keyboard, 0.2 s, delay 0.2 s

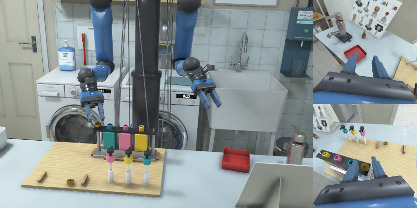R -231 523 1214, 32 58 -75, -92 0 -39, 40. L 254 467 1264, 38 57 -73, -89 0 -46, 45. Base. Camera 698, 1 35 94, 100 -3 0

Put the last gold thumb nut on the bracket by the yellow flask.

R> a10 r11 s40
